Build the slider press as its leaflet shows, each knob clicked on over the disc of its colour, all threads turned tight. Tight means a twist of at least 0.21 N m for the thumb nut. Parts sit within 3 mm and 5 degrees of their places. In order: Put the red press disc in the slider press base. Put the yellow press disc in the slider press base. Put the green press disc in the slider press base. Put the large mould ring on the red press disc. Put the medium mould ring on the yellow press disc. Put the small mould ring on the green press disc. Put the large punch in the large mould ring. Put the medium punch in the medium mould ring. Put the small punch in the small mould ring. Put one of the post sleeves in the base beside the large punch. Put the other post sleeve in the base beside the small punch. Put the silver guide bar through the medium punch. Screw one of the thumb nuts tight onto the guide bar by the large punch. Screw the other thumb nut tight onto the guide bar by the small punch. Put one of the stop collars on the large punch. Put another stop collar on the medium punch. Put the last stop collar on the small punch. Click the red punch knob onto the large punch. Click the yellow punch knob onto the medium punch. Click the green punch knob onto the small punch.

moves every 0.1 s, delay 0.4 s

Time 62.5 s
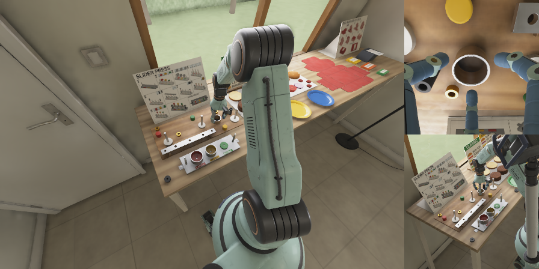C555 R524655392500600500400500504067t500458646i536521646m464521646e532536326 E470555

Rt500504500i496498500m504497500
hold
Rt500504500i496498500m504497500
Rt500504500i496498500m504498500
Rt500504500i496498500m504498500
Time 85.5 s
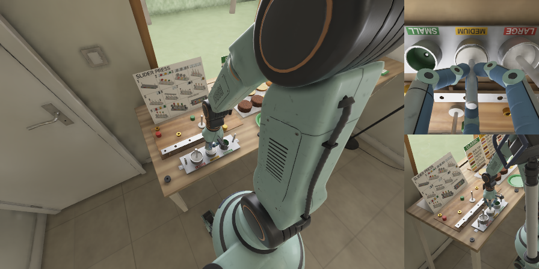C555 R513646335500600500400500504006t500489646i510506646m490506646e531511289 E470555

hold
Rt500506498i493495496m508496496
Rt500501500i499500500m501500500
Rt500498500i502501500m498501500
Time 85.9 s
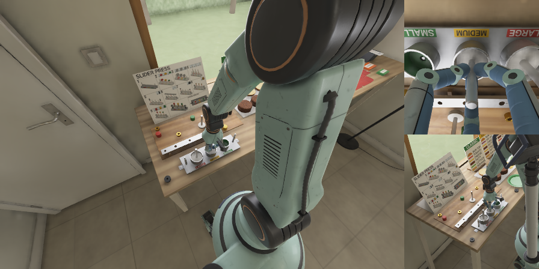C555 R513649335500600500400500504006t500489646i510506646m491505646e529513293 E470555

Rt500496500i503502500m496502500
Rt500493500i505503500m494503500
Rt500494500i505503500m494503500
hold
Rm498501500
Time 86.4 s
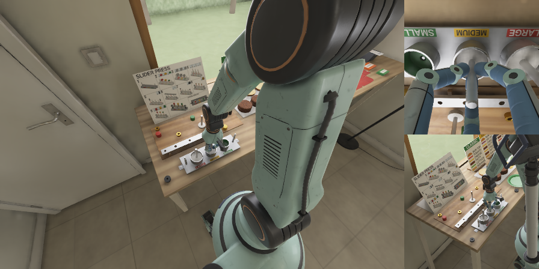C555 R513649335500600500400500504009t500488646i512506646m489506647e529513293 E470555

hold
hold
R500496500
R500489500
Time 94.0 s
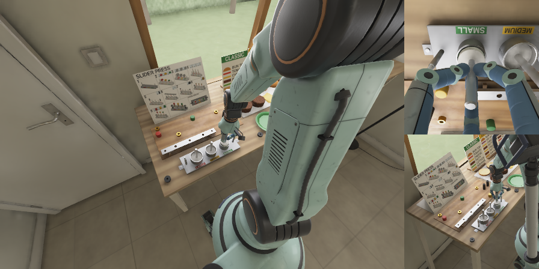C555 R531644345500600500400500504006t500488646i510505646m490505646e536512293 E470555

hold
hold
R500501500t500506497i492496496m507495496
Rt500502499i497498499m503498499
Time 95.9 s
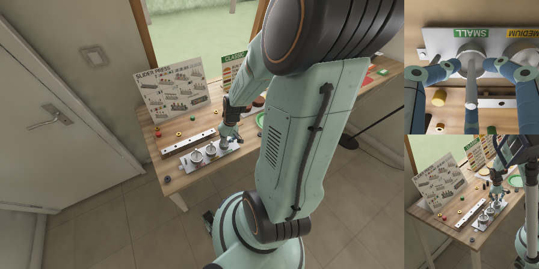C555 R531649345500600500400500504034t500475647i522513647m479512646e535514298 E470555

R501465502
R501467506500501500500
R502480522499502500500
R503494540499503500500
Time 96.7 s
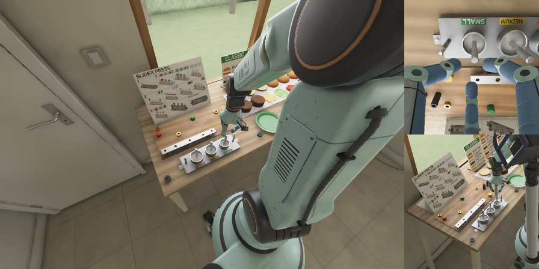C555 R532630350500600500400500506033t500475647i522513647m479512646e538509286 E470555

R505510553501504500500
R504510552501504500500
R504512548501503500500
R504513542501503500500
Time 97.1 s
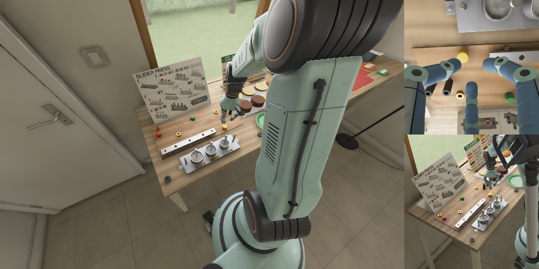C555 R534633371500600499401500511033t500475647i522513647m479512646e537517304 E470555

R503514529
R501513514
R500507505
hold
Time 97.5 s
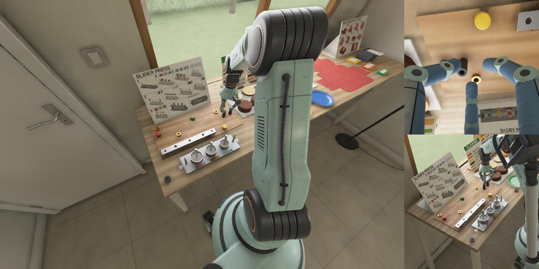C555 R536637394500600499401500516033t500475647i522513647m479512646e538529321 E470555

hold
R500505500
R500512500
R500519500
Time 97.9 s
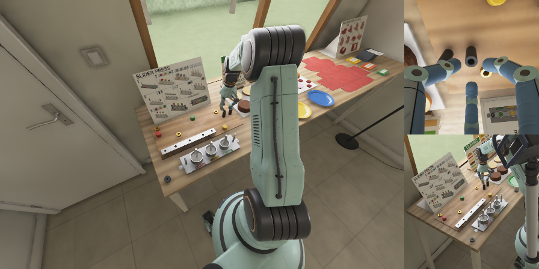C555 R537642402500600499402500518033t500475647i522513647m479512646e538536328 E470555

R500524500
R500520500
R500513500
R500506500
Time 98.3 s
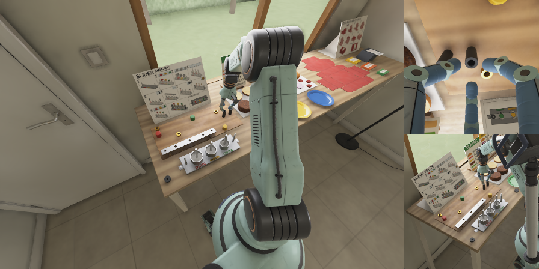C555 R537644402500600500402500518033t500475647i522513647m479512646e538537329 E470555

hold
hold
Rt500506500i495497500m504498501
Rm504498501
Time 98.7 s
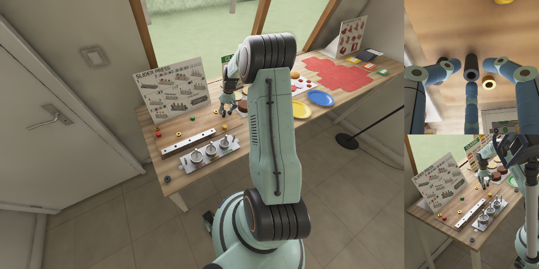C555 R537653402500600499402500518033t500475647i522513647m479512646e538541332 E470555

Rt500506500i495497500m504497500
Rt500506500i495497500m506497500
Rt500506500i495497500m506497500
Rt500506500i495497500m505497500
Rt500503498i496498498m504497498
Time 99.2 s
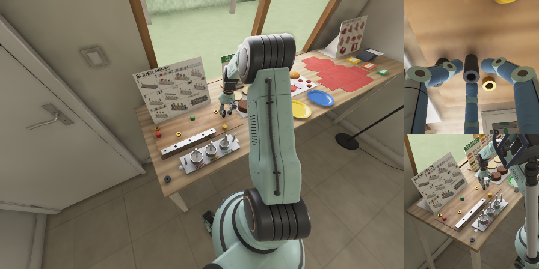C555 R537653403500600500402500518027t500480647i519511647m481511647e538541332 E470555

Rt500507496i491495494m509494494
Rt500511494i486492491m514492491
Rt500511494i485492491m515492491
R500499500i486492492m514493492
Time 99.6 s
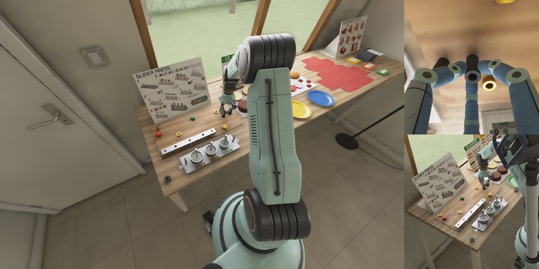C555 R537653403500600500402500518017t500485648i515509648m485509648e538541332 E470555

R500493500
R500485500
R500476500
R499469500
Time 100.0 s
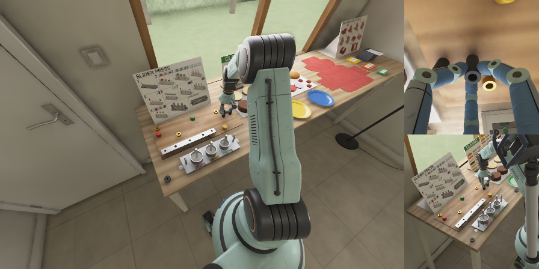C555 R537653403500600500402500518015t500486647i515508646m486508646e538541332 E470555

R498465497
R495465492
R488469482
R481475472500499500500
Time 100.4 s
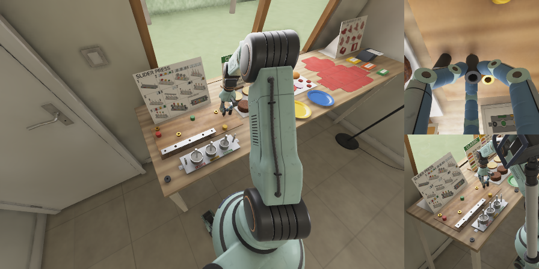C555 R537647402500600500402500518015t500486646i515508646m486508646e538538329 E470555

R475484464500498500500
R472491459500498500500
R471494457499498500500
R471495457499498500500
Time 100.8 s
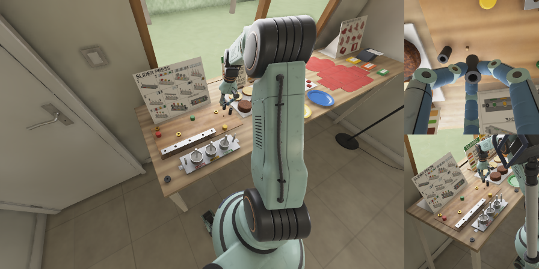C555 R534632398500600500402500518015t500486646i515508646m486508646e537530321 E470555

R471496456499498500500
R471495457499498500500i486491492m514494492
R471495457499498500500
R471495457500498500500
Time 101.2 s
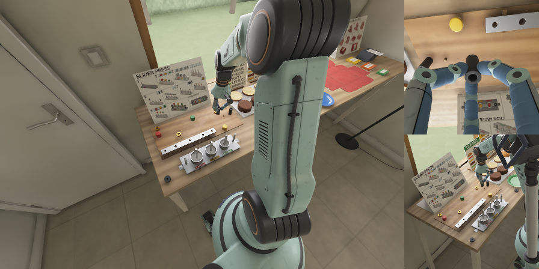C555 R522627381500600501401500515015t500486646i515508646m486508646e533520307 E470555

R471495457500497501500
R471495457
R471495457499498500500
R470495456499498500500
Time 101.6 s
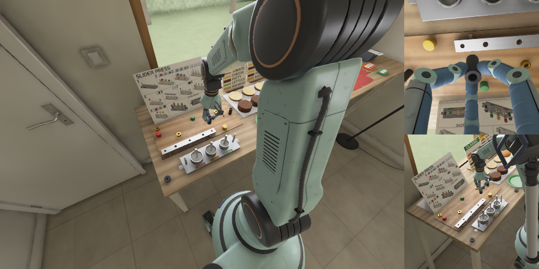C555 R509625362500600500401500512015t500486646i515508646m486508646e531513294 E470555

R470496457499498501500
R471497458499498501500
R474503462499498500500
R478511468499498500500
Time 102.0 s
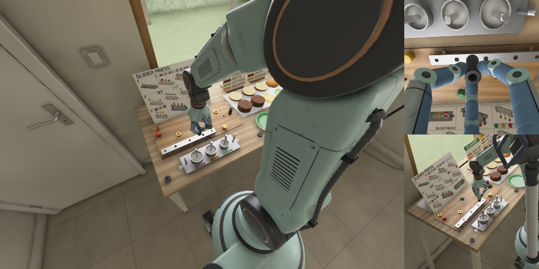C555 R496623342500600501400500508015t500486646i515508646m487508646e532509282 E470555

R486515481
R494514493i485492492m513494493
R499509498
R500503500
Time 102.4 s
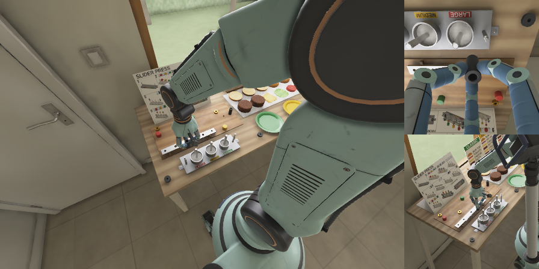C555 R484622324500600501400500505015t500486646i515508646m487508646e533507275 E470555

hold
hold
R501505500499500501500
R501509499498500501500
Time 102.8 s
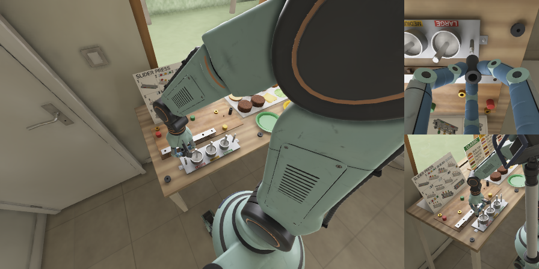C555 R480628318500600500400500504015t500486646i515508646m486508646e530508277 E470555

R501510499498500500500
R501510500498500500500
R501510500
R500511500
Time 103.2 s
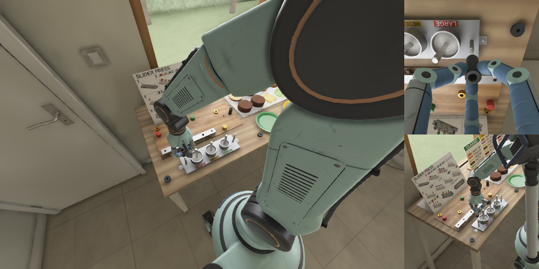C555 R480629318500600499400500505015t500486646i515508646m486508646e530508277 E470555

R500515500
R500520500
R500523500
R500522500
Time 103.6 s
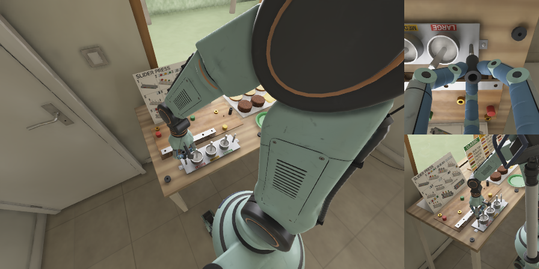C555 R481633318499600497400500505015t500486646i515508646m486508646e527509280 E470555

R500522499
R500521499
R500518500
R500513500
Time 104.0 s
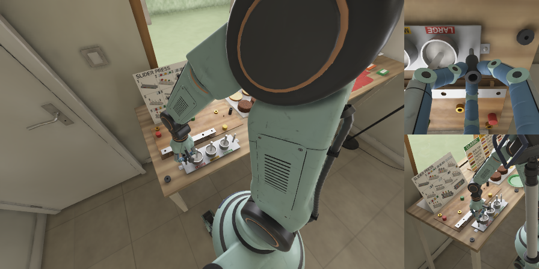C555 R481642318500600497400500505015t500486646i515508646m486508646e522512284 E470555

R500507500
hold
hold
Rt501508497i488494494m510496496
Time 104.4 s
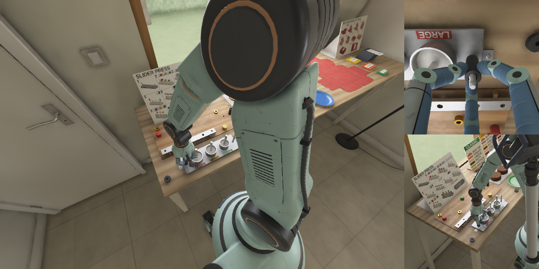C555 R481651318500600497400500505015t500486646i515508646m486508646e517515290 E470555

Rt500503499i496498498m503499499
Rt500499500i501500500m499500500
Rt500497500i503501500m497501500
Rt500495500i504502500m496502500
Rt500493500i504503500m495503500
Rt500495500i502502500m497502500
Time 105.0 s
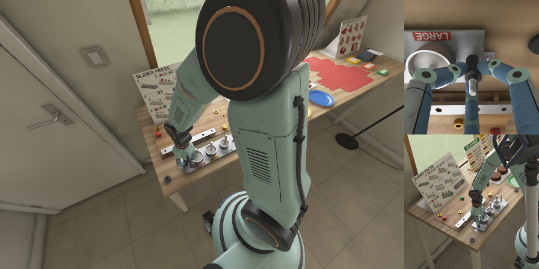C555 R481652318499600497400500505016t500485647i515509647m486508646e516516291 E470555

hold
hold
hold
R500498500
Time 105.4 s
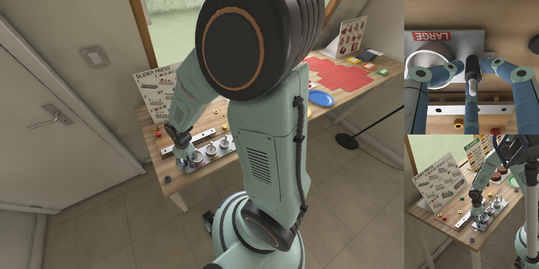C555 R481653318499600497400500505027t500479647i520511647m481511646e516516291 E470555

R500493500
R500486500
R500476500
R500468500
R501466502
R503466505
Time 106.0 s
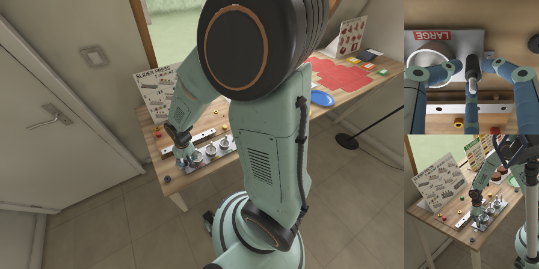C555 R481651318499600497400500505029t500477647i520511647m481511646e516515290 E470555

R510470514
R518475524
R524488533
R528500539
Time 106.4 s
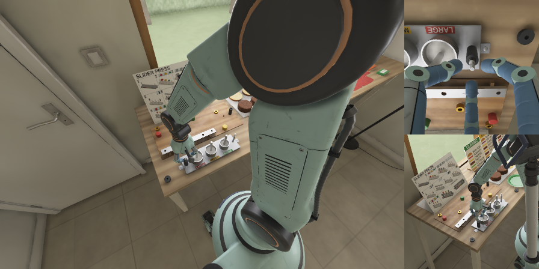C555 R481640318499600497400499505029t500477647i520511647m481511646e524511283 E470555

R531505543501500499500
R531506542
R531506541
R531506542
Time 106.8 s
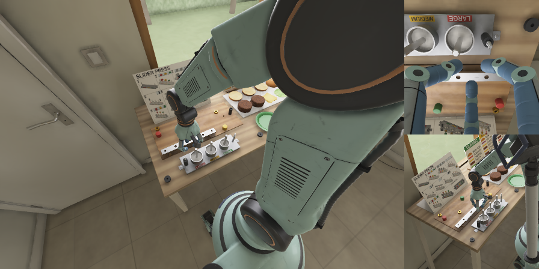C555 R488628328499600497400499504029t500477647i520511647m481511646e530509280 E470555

R531506542
R531507542
R531507542502500500500
R531506543
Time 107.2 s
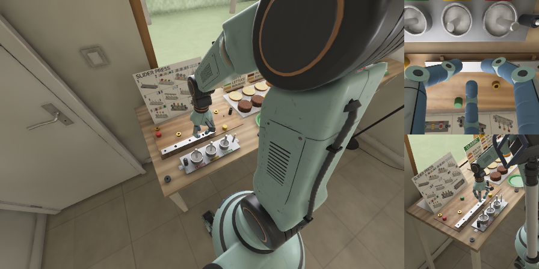C555 R502630346499600497400499504029t500477647i520511647m481511646e530511289 E470555

R531506542
R531507542501500499500
R530507541
R531506542
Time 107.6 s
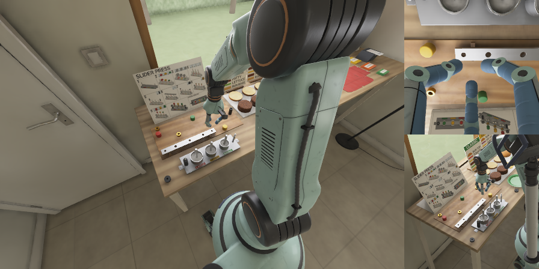C555 R516633365499600498400499504029t500477647i520511647m481511646e532516300 E470555

R531506542
R531506542
R528508539502500499500
R525510534
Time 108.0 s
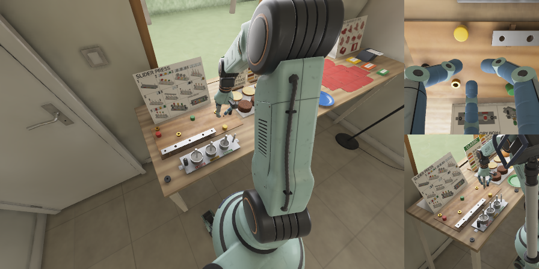C555 R528635381499600498400499504029t500477647i520511647m481511646e535524313 E470555

R516511522
R509511512
R503507504
hold
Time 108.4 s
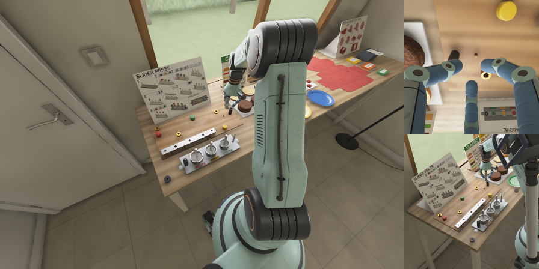C555 R543638402500600499400500504029t500477647i520511647m481511646e541534326 E470555

hold
hold
R500505500t500498500i502501500m498501500
R500511500
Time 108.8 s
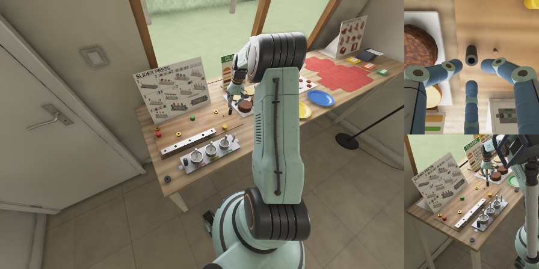C555 R548642408500600500400500504029t500477647i520511647m481511646e543540332 E470555

R500519499
R500524499
R500521500
R499513500
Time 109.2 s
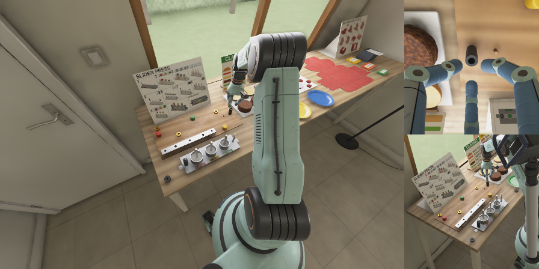C555 R548643408500600500400500504030t500477647i520512647m480511646e543540332 E470555

R499506499
R500502499
hold
hold
